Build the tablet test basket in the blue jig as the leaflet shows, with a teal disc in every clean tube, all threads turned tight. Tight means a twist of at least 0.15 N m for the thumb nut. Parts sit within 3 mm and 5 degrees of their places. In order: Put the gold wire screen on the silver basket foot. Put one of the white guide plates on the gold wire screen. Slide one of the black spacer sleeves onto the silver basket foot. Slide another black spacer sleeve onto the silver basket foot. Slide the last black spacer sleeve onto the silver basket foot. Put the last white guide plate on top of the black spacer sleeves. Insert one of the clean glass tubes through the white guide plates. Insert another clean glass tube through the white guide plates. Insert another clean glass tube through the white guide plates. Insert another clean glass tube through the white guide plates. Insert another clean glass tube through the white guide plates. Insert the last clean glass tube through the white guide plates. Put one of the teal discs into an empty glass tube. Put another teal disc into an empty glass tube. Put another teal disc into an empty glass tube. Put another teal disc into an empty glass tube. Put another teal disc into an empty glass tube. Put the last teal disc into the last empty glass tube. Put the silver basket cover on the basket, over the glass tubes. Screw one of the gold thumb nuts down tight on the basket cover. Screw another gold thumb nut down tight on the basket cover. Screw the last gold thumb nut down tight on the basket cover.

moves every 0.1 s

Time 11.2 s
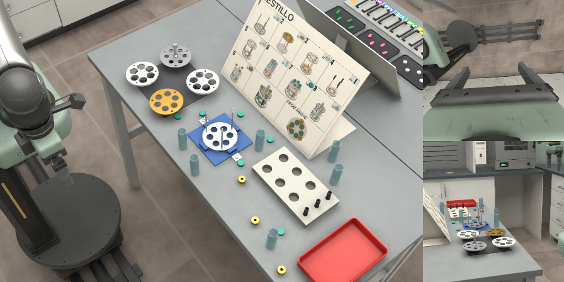C555 R419720390500600500560500420110e375648468

hold
R504498502500501500500
R510496506500502500500
R521499513500503499500
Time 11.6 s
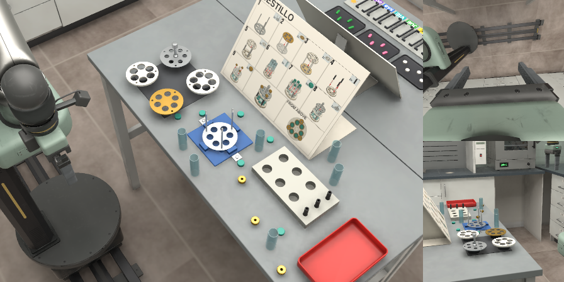C555 R422719392500600500559500419110e375648468

R532506521501506499500
R538513526501508499500
R539517529501508499500
R537519532501508499500
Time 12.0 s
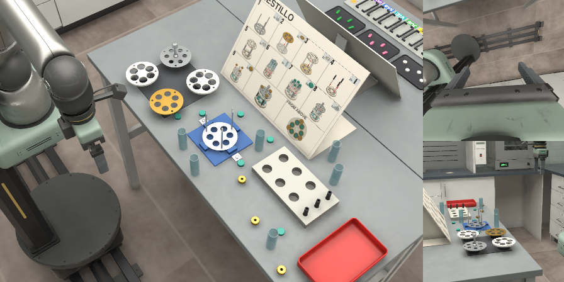C555 R439726404502600501549500413110e378648469

R536520533501508498500
R534521534501508498500
R531523536500508499500
R528524538500508499500
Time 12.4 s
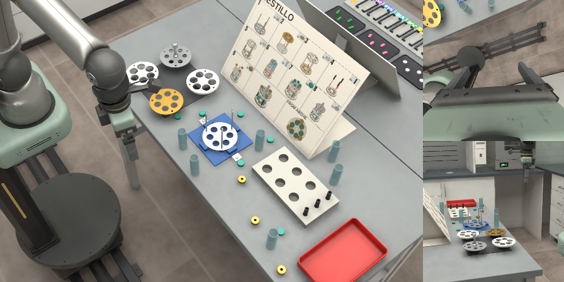C555 R453736420504600501537500407110e382649471

R525523539501508498500
R523523540501508498500
R521523542501509498500
R518523544501509498500
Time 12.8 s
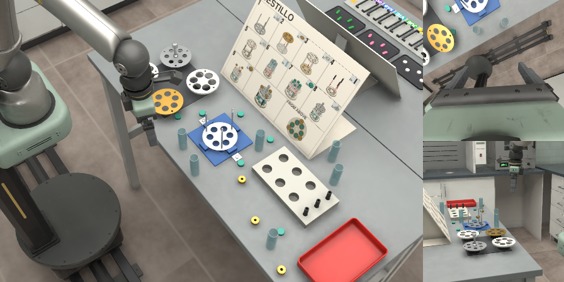C555 R463746439506600502524500403110e385649474

R515523544500508498500
R512524545500508498500
R509524545501508498500
R506524545501508498500
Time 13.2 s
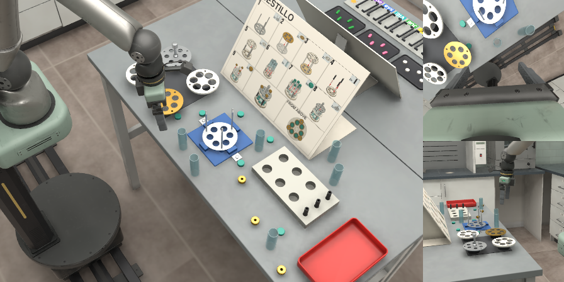C555 R468757459509600501512500401110e388650477

R504524546500508499500
R501525546500508499500
R499526545500507498500
R497526542500506498500
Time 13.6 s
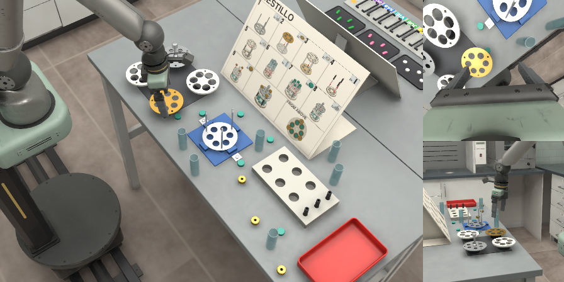C555 R468768479511599499500499400110e392651482

R497528538500506499500
R497526528501505499500
R498520515
R499512506
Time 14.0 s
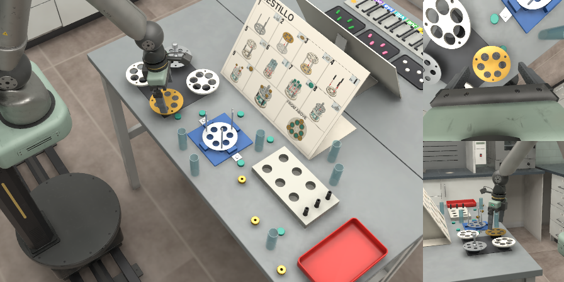C555 R467778489512599499494500400110e398653487

R500505502500500500500
hold
hold
hold
R498507502
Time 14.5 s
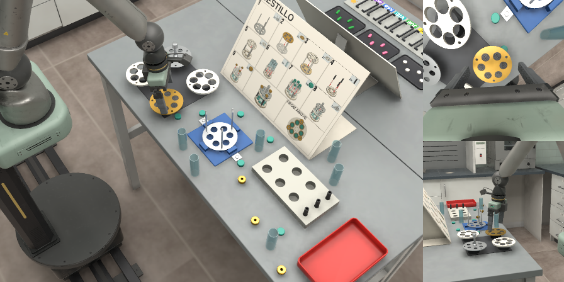C555 R467779489512599499494500400110e399654487

R496514504500499500500
R497516503
R499514500
R500508500
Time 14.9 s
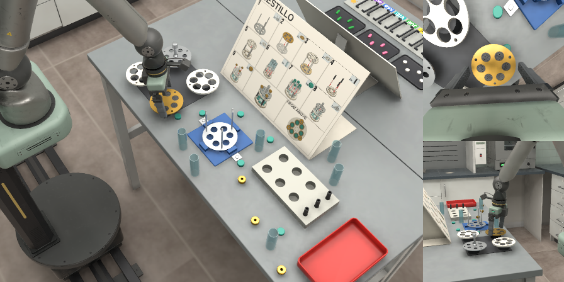C555 R466785490512599499495500400110e403655488

hold
hold
R501500500500500500486
hold
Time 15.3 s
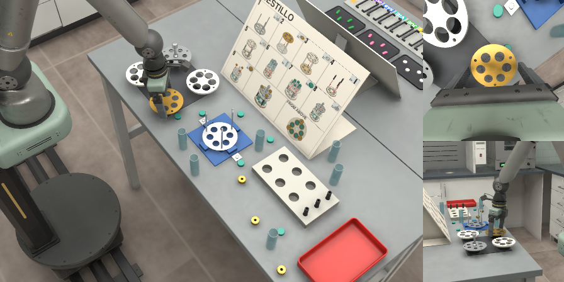C555 R466786490512599499495500400101e404656488

R500500500
hold
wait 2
R500491500
R502481498
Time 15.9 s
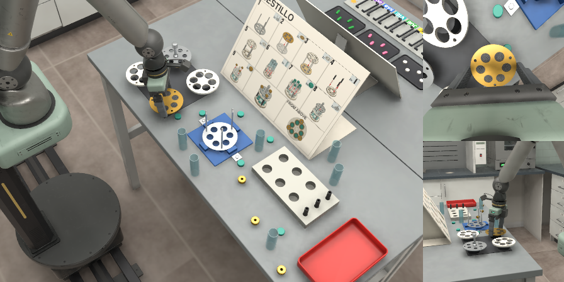C555 R466785490512599499495500400101e403655488

R508469494500502500500
R516462488500505500500
R526464481500507500500
R533470476500508500500
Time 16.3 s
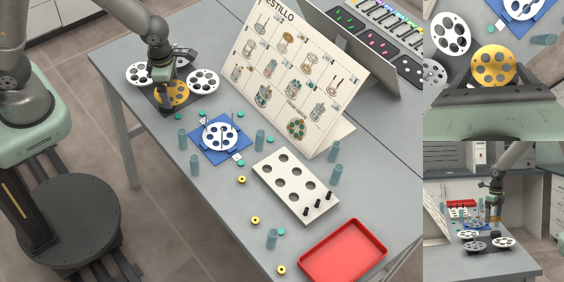C555 R473770485513599499489500401101e397653486

R538477473500509500500
R540482471500510500500
R541487470499510500500
R542490470499510499500
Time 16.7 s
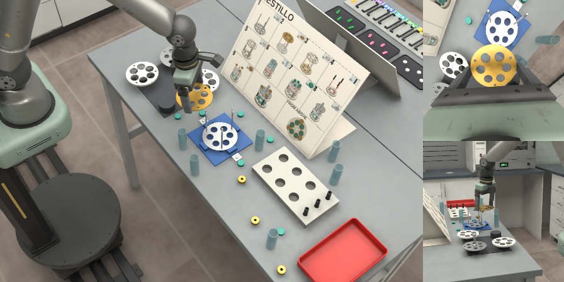C555 R490761473511599497474500403101e406657484

R540497471500510499500e531517491
R536504474500509499500e530519490
R524510482499506499500
R510512493499503499500
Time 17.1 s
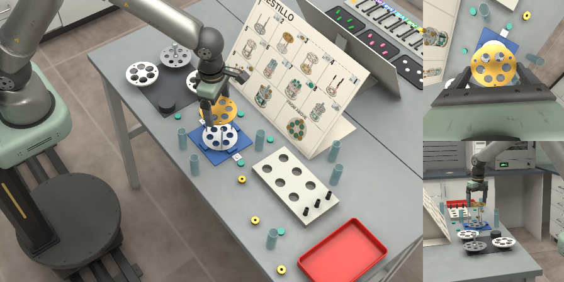C555 R505763462511599495462499408101e419664481

R503508498
R500503500500500500500
hold
hold
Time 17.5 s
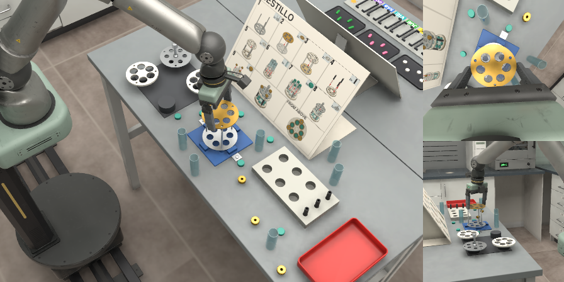C555 R506765461512599494461499408101e420665481

R500499500
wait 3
R500501500
R500502500
R500504500
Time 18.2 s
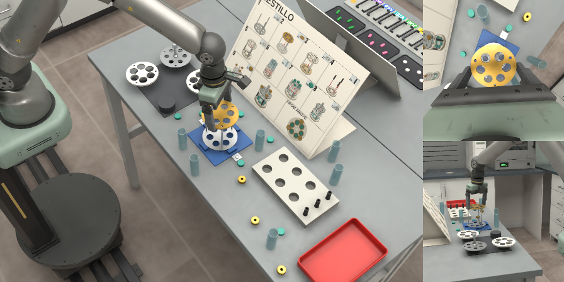C555 R506765461512599494461499408101e420666481

R500504500
R500504500
R500503500501499500500
R500503500
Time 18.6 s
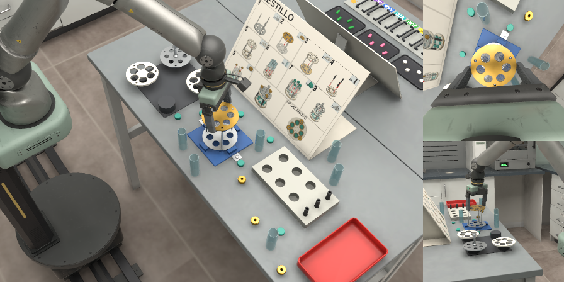C555 R506767461512599495462500408101e421666481

R500501500500500500500
hold
hold
hold
R500506500
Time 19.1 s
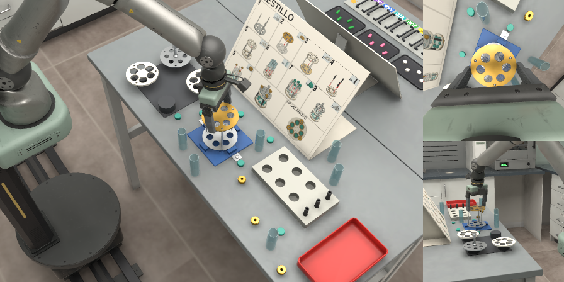C555 R506767461512599495462500408101e421666481

R500514500
R500521500
R500524500
R500527500
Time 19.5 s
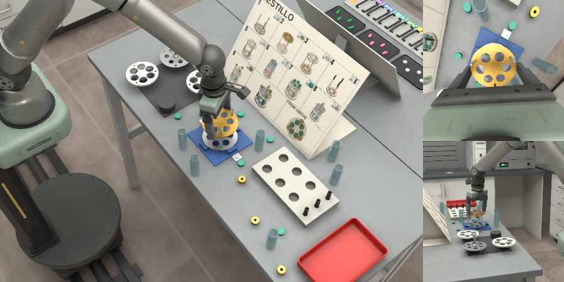C555 R506776462512599495462500408101e425669481

R500526500
R500523500
R500518500
R499513500
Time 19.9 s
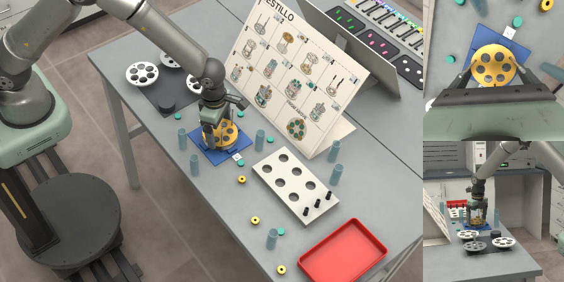C555 R506787461512599495462500408101e429673480

R499508500
R500504500
hold
hold
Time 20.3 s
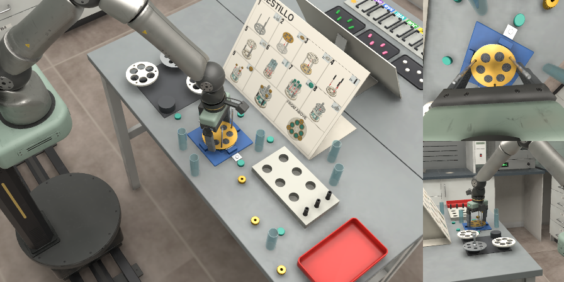C555 R506789461512599495462500408101e430674480

R500500500500500500510
hold
hold
hold
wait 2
